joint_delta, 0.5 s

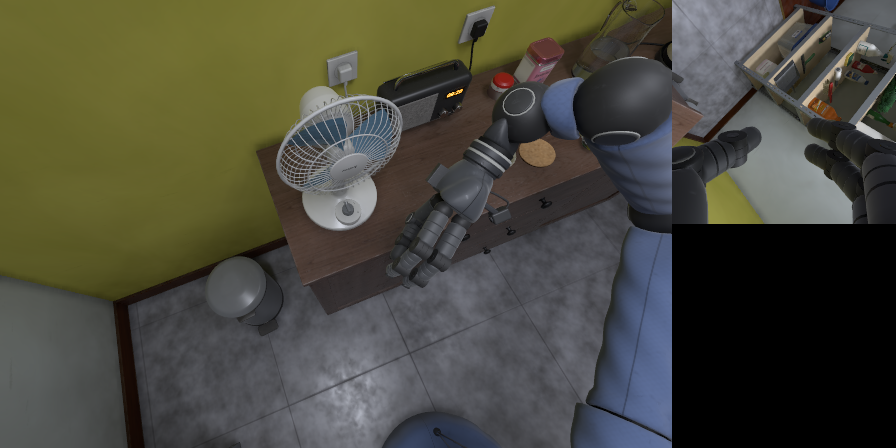R joints 45 96 3 112 -79 58 45, 497 -471 1126, 29 77 -57, -23 63 74, 46, tips 0 -35 176, 15 34 178, -15 34 178. Torso joints 367. Camera 514 -309 1615, 20 -34 -92, -92 -40 -5

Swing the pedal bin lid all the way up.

R665423363510549544567510t500495501i500504500m500504500
